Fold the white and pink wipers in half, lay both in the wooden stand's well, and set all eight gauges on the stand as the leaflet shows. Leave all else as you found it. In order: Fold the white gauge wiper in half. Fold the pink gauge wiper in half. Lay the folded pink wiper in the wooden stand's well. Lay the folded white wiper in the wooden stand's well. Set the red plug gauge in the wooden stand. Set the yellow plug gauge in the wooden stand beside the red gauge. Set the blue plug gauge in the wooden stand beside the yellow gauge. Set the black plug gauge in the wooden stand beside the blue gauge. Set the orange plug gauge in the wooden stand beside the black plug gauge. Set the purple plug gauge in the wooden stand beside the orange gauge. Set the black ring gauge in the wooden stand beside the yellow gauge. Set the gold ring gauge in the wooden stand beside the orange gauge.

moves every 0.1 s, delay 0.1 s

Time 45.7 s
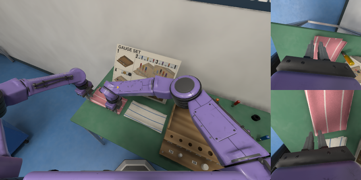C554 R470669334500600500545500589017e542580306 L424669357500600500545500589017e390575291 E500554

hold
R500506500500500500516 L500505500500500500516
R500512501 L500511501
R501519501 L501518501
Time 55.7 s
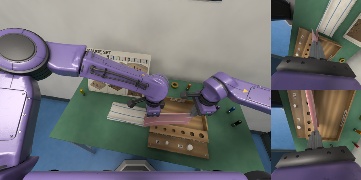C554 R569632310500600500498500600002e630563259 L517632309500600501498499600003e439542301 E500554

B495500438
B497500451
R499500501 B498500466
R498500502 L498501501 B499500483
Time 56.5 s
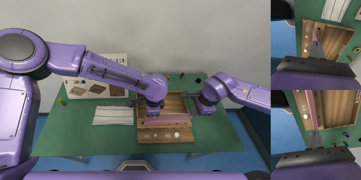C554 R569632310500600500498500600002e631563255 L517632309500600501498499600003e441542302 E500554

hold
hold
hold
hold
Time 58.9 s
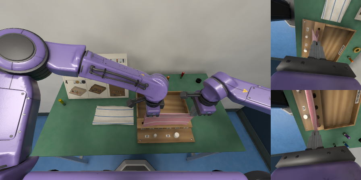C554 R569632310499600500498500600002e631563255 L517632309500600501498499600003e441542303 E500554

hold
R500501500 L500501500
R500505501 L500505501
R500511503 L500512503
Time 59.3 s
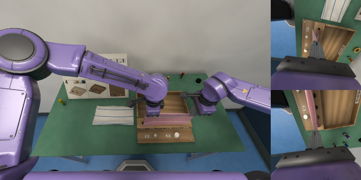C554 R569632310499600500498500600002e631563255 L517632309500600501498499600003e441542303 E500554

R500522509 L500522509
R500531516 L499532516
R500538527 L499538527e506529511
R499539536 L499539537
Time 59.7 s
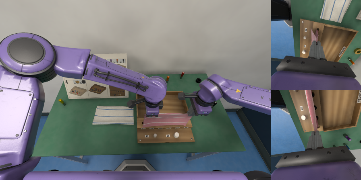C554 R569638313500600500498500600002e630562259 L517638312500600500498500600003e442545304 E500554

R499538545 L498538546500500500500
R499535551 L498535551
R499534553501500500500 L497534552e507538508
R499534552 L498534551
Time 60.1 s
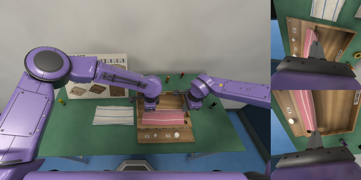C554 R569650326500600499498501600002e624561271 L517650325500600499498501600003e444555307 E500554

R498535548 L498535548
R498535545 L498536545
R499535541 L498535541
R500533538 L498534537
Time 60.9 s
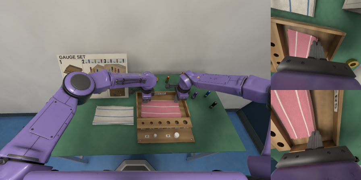C554 R568671351500600499498501600002e608569292 L517670350500600499498501600003e453578308 E500554

L499506508
hold
hold
hold
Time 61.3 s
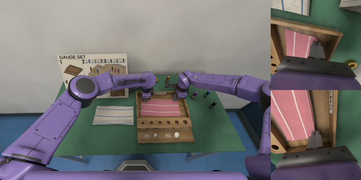C554 R568672354500600500498500600002e606572295 L517672353500600500498500600003e456581308 E500554

R500502501500500500515 L500502502500500500515
hold
hold
hold
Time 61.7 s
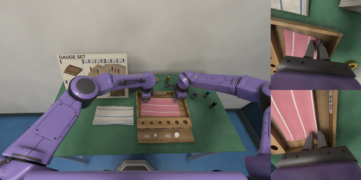C554 R568673354500600500498500600017e606572294 L516673353500600500498500600018e456581307 E500554

hold
R500499502 L500499502
R500499506 L500499506
R500496511 L499496512
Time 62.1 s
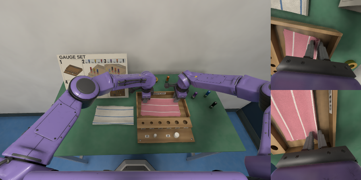C554 R568673354500600500498500600017e606572294 L516673353500600500498500600018e456581307 E500554

R500492514 L499492515
R500482511 L499482512
R500473506 L499473505e495488504
R497467498 L496464496e482476507
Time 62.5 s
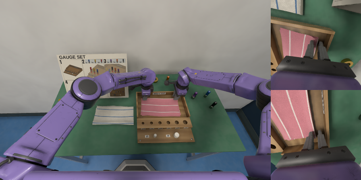C554 R568670358500600500498500600017e604572295 L516670357500600500498500600018e458582306 E500554

R494467491 L490460489
R483474484 L477467482
R471483479 L464478477
R456492474499501500500 L451492472e443472503
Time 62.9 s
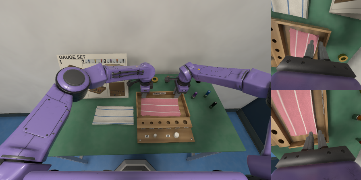C554 R566661356500600501498499600017e606566293 L514660355500600501498499600018e451573309 E500554

R445496470 L443503468e439478499
R438499466 L438509467e438483495
R435499465 L436512466499501500500e439486491
R435499464500501500500 L436513466e442489488
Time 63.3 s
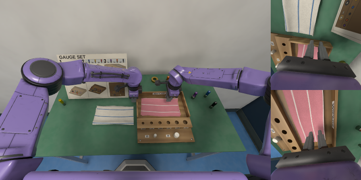C554 R549659346500600500499500600017e604564295 L496659345500600501498499600018e433565309 E500554

R435500464 L436513465e442492484
R436500464 L436514465e444494481
R435500465 L436513466e444496477
R435499465 L437513466e446498474
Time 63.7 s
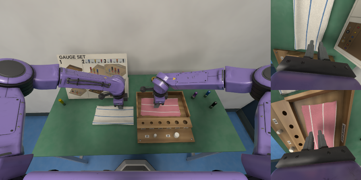C554 R531659337500600500500500600017e595563300 L479662336500600501499499600018e415562305 E500554

R435499465 L437513466499501500500e449499471
R435499464500501500500 L437513466e448501466
R436501465 L438513466e449503462
R442505468 L444512469e454505462
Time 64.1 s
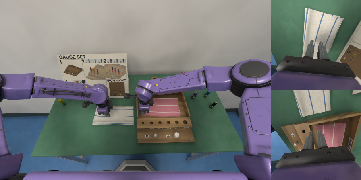C554 R509658325501600500500500600017e582564305 L456666325501600501500499600018e398561296 E500554

R450511473 L452510474e462506465
R466520481 L467507482
R480528488 L480504489
R491528495
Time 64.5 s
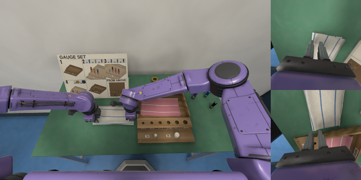C554 R495661317501600500501500600017e569567309 L443669318501600500500500600018e385563285 E500554

R497524498
R499515500
hold
hold
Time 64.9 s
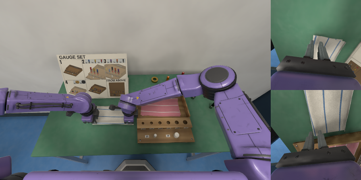C554 R492670316501600500501500600017e565572309 L441670316500600500500500600018e383563283 E500554

hold
hold
R501505499500500500516 L501506499500501501516
R500511498 L501512497
R500518497 L500518497
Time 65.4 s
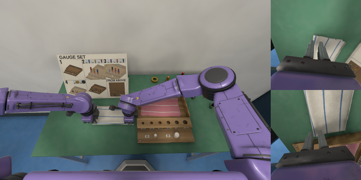C554 R492670316500600500501500600033e564573309 L441670317500600500500500600029e383563283 E500554

R500521497 L500521497500501500500
R501519498 L500518499
R500515499 L500515499
hold
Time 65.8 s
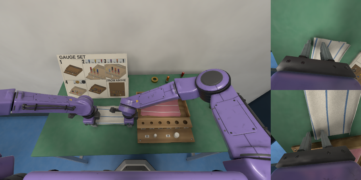C554 R492676315501600500501500600033e563577309 L441676316500600500501500600034e385566286 E500554

hold
hold
R500503500
hold
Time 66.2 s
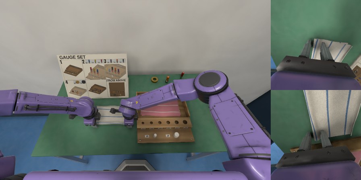C554 R492677316500600501501499600034e562578309 L440677316499600501502499600034e385566287 E500554

hold
R500503499499500501466 L500503499499500500466
hold
hold
L500504499
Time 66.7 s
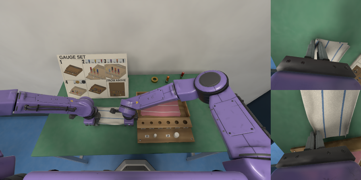C554 R492677315500600501501499600008e563577309 L441677316499600501502499600014e386566287 E500554

R501503502 L499503502
R501500503 L499500503
R501491507 L499491507e498497497
R501479511 L499479511e496492494
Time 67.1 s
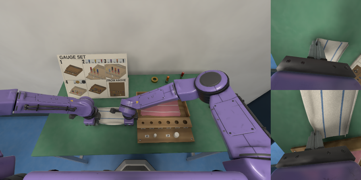C554 R492677316500600500500500600005e563577310 L441677316499600500502500600005e386566287 E500554

R501464516 L499464516e494485490
R500448519 L500449517e492478486
R500438519 L500438516e491474483
R500434516 L501434515e491475482
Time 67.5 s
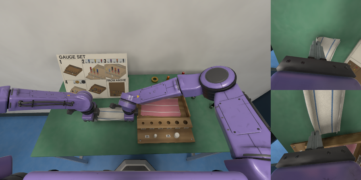C554 R492668319500600500501500600002e566572308 L441668319500600500502500600002e384562283 E500554

R500440513 L500439512e494477484
R500452509 L500452509
R500467506 L500467506
L500482503
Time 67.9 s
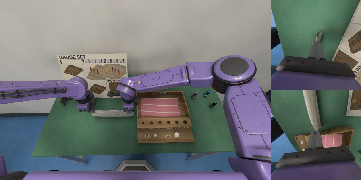C554 R492649324499600500501500600002e568561308 L441649324500600500502500600002e381555278 E500554

hold
hold
hold
hold
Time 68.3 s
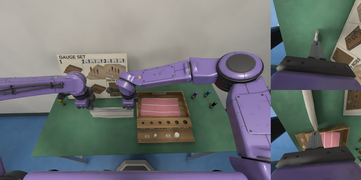C554 R492644324500600500501500600002e569559307 L441644324499600500502500600002e381553277 E500554

hold
hold
hold
hold
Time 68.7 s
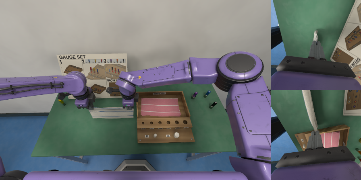C554 R492644325500600500501500600002e569559307 L441644324499600500502500600002e382553277 E500554

hold
hold
hold
hold
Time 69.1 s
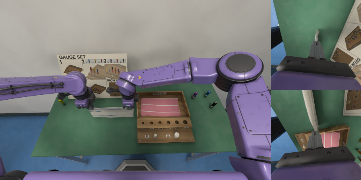C554 R492644324500600500501500600002e569559307 L441644324499600500502500600002e382553277 E500554

hold
hold
hold
hold
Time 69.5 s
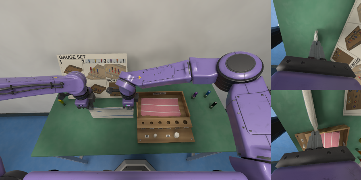C554 R492644324500600500501500600002e569559307 L441644324499600500502500600002e382553277 E500554

hold
hold
hold
hold
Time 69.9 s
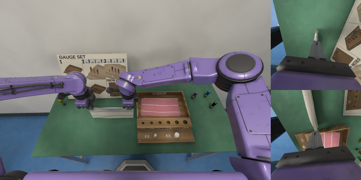C554 R492644324500600500501500600002e569559307 L441644324499600500502500600002e382553277 E500554

hold
hold
hold
hold
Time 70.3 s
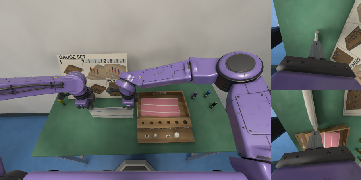C554 R492644325500600500501500600002e569559307 L441644324499600500502500600002e382553277 E500554

R506495499 L506495499
R514489497 L514489497
R528479495 L528479494
R542472492 L542471491
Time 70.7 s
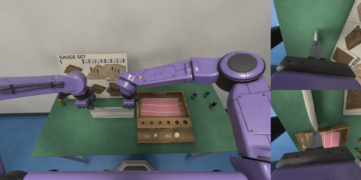C554 R494643324500600500501500600002e571558307 L442643324499600500502500600002e382552278 E500554

R554471489 L554470489500499500500e529476521
R562475488 L562474488
R568484487500499499500 L568484487
R571492486e564496467 L571492486500499499500e552483533
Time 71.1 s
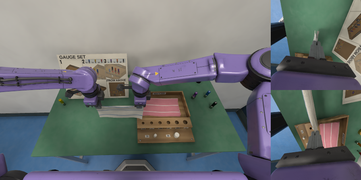C554 R508635322499600500501500600002e585552302 L456635321499600500501500600002e390545284 E500554

R572498486 L573498485e557487533
R574501485 L574500485e560491530
R574502485499499499500 L575501485e563494527
R574502485 L575502485500499499500e565496523
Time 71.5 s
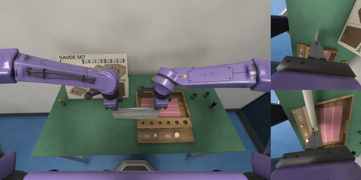C554 R530633318499600501500499600002e605551291 L478633317499600500500500600002e407540294 E500554

R574501485 L575502485e566499519
R573502485 L573503485e566502515
R566506487 L567506488500499499500e561506511
R558512492499499499500 L559511492e554511509
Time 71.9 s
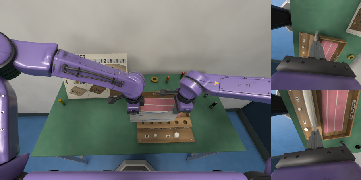C554 R550633314499600500499500600002e622555272 L498634313499600500499500600002e428539300 E500554

R541521502 L542520502e541516508
R526529513 L526528514e527524510
R512534527 L511534528
R504536538 L503537540
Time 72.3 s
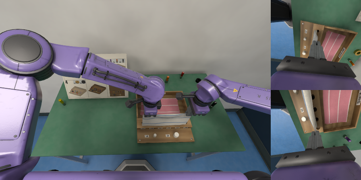C554 R567639313499600500498500600002e629562261 L516638312499600500498500600002e443543304 E500554

R500534547 L499536548
R499533551 L498534552
R499532551 L497532553e506538509
R499532550 L497532552
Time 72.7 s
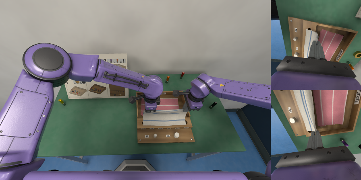C554 R569649325501600499498501600002e624561272 L518649324500600499498501600002e447553306 E500554

R498532547 L497533548
R498532544 L496534545
R499532540 L496534541
R499532536 L497533537
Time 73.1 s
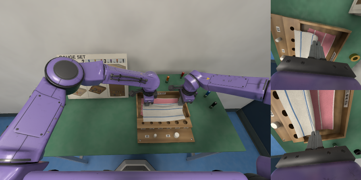C554 R569658338500600499498501600002e615564284 L518658337500600499498501600002e450565308 E500554

R499529532 L497530533
R499525527 L497526528
R499517521 L497519522
R499511514 L497513515
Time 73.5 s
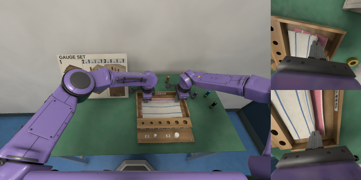C554 R568668349500600499498501600002e608569292 L517668348500600499498501600002e455576308 E500554

hold
R501502503501500500500 L499503504
hold
hold
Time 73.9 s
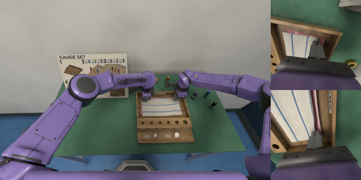C554 R568672354500600500498500600002e606572294 L517672353500600500499500600002e457580307 E500554

R500501501
hold
R500501500500500500515 L500500500500500500515
R500501500
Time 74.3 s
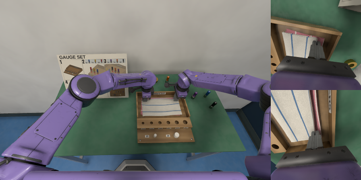C554 R568672354500600500498500600002e606572294 L517672353500600500498500600002e457580307 E500554

L500500500
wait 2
R500499503 L499499503
R500498507 L499498507
R500495512 L500495511
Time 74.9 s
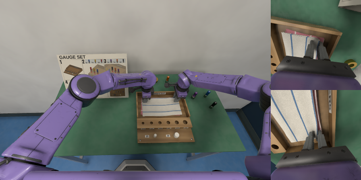C554 R568672354500600500498500600017e606572294 L517672353500600500498500600017e457580307 E500554

R499490514 L500491514
R499481510 L500481510e498495500
R499471504 L498472503
R499465493 L492465493
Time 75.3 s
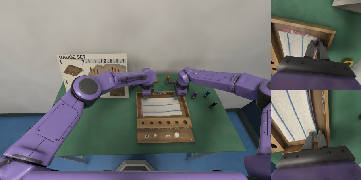C554 R568670357500600500498500600017e604571295 L517670356500600500498500600017e458580306 E500554

R498464483 L482464484
R497470474 L467469476
R495477469 L453476470e441460504
R494483466 L443483466
